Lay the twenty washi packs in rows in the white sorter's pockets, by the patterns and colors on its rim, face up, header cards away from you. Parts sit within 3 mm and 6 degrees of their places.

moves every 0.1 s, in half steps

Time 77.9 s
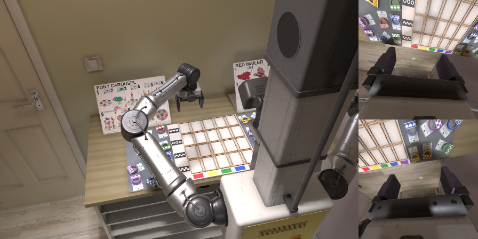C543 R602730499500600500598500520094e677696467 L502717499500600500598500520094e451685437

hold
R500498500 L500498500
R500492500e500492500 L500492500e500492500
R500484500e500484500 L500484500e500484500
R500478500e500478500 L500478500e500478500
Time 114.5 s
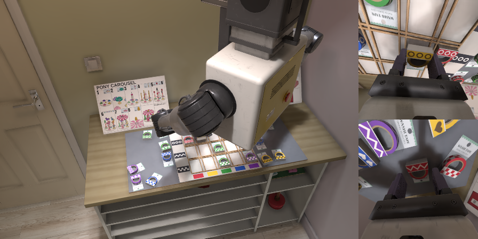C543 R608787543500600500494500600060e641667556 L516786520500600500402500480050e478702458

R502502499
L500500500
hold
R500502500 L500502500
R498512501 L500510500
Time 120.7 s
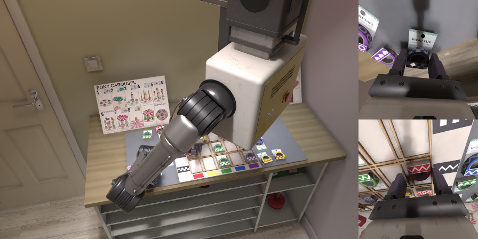C543 R506785493499600500402499482060e567714540 L455787453500600500588500453050e448706380

R555460498 L530452510500494500500
R580472497500502500500e558488529 L553462514500490500500
R607488496499504498500 L586480523500486500500
R624498494499504498500 L608494530500480500500
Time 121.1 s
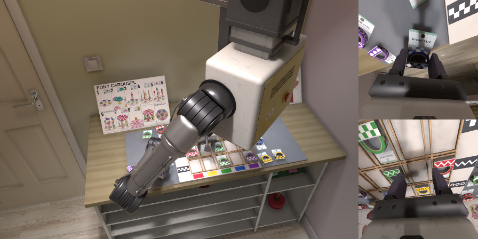C543 R524780493499600500401499483060e580712545 L469780456500600500592500461050e450708380

R633502494500504500500 L627502535500476500500
R635502494500504500500 L632502538500476500500
R632500493 L634500537500476500500
R630500493499504498500 L634500537500476500500
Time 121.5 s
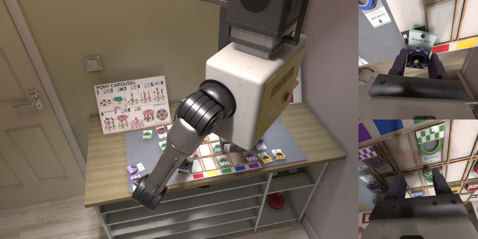C543 R554780491499600500401499486060e602707548 L498780464499600500598500479050e465719388

R630502493 L634502537500476500500e587542548
R630502493500504500500 L632502538500476500500e592536551
R632506493500504500500 L632504538500476500500e599532548
R632510493500504500500 L633508535500476500500e606526547
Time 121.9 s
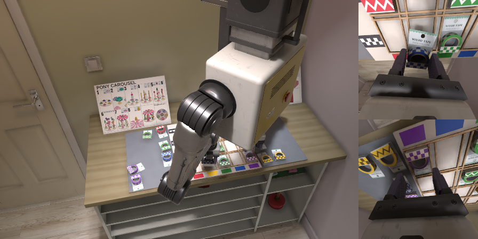C543 R583781489499600500401500489060e621698549 L527781472499600500600501498050e486728399

R630518493500504500500 L631514536500476500500e608518547
R626522493 L627518535502476499500e608508547
R612522496500502500500 L613518532502480499500
R590520496500504500500 L593514525500484500500
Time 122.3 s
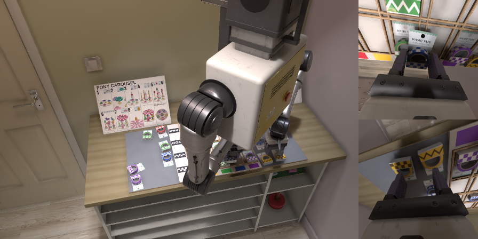C543 R609785488499600500400499491060e634690547 L554785480499600500599501514050e509730409

R561514496 L562510517500488500500
R538508498 L538506509500492500500
R515504499 L514504503
R504502500
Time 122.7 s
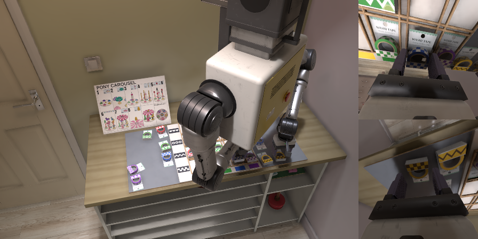C543 R616787487499600500400499492060e638688546 L561786481499600500598501519050e518729413

hold
hold
hold
R497510499499500498500 L498510501501500497500
R495522498 L496520501
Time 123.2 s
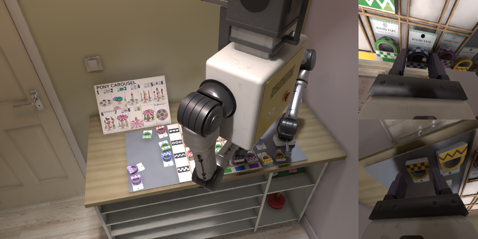C543 R616788487500600500400500492060e637688545 L561787482500600500598500519050e518729413

R495526498 L496522500
R500524500 L500520500
R503518501 L502516499
R500512500500500500489 L500510500500500500510
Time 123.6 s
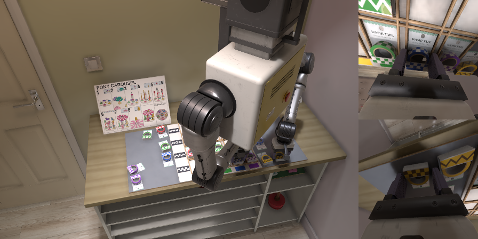C543 R615793487500600500400500492060e636691544 L561791481500600500598500519050e518729413

R500506500 L500504500
hold
hold
hold
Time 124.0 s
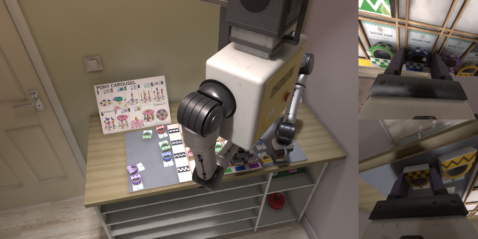C543 R615794487500600500400500492050e636692543 L561792481500600500598500519060e518729413

hold
R500498500 L500498500
R500488500 L500488500
R500474500 L497476499
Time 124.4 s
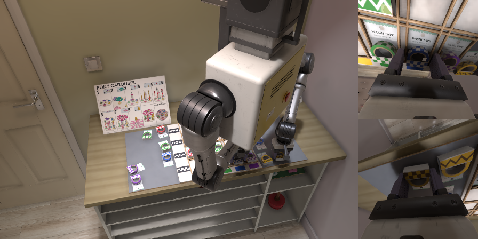C543 R615792487500600500400500492050e636691544 L561790481500600500598500519060e518729413

R498458501 L489462498
R493448498 L472454494
R479452495 L444460489500498500500e454506479
R461464493500498500500 L419472484
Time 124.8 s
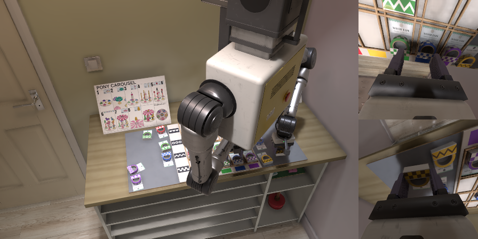C543 R612782487500600500400500492050e638686547 L552781480501600500598499520060e512730410

R434480491500496500500e473520508 L393486477500498500500
R418494488 L379496473500496500500
R406500484500496500500 L367500471
R403500486 L367502471500496500500
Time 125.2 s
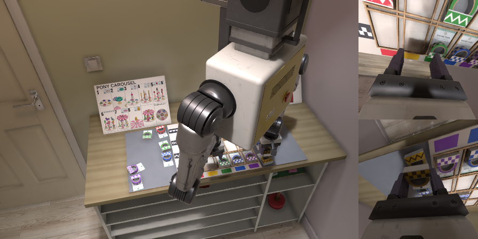C543 R594780484500600500401500489050e631693547 L525780474501600500598499522060e495730400

R401500486500496500500 L369502471
R401500486 L369500471500498500500
R400500485500496500500 L369500471498496501500e420472460
R400502485 L370500473
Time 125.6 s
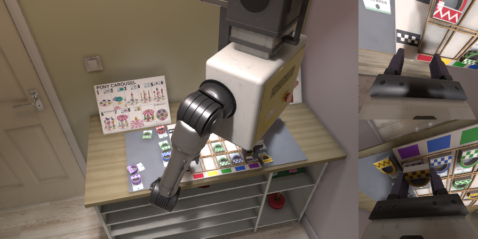C543 R572780481501600500401501487050e618704544 L496780468501600500597499525060e478725390

R401502486500496500500 L368502473501498502500
R403502486 L371504470500496500500
R403506486500496500500 L371508470500496500500
R400510485 L368512473
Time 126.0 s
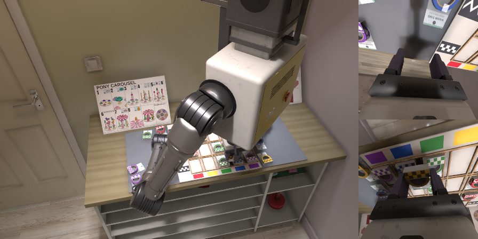C543 R550781478501600500401501484050e602713540 L467781462501600500596499527060e464718382

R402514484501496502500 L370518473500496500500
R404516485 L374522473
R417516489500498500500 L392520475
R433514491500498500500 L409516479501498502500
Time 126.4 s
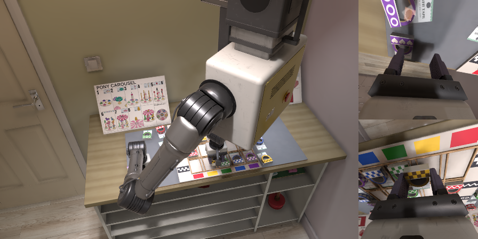C543 R531785475500600500402500482050e586719534 L441786456501600500596499529060e455712380

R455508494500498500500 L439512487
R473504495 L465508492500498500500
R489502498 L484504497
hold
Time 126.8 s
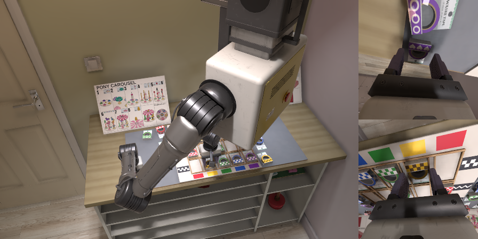C543 R525786474500600500402500481049e580720532 L434787455501600500595499530060e453710381

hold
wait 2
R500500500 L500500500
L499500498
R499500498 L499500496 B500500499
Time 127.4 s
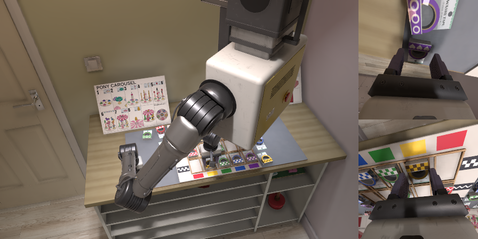C543 R525786474500600500402500481049e580720532 L434787454501600500595499530060e453710381

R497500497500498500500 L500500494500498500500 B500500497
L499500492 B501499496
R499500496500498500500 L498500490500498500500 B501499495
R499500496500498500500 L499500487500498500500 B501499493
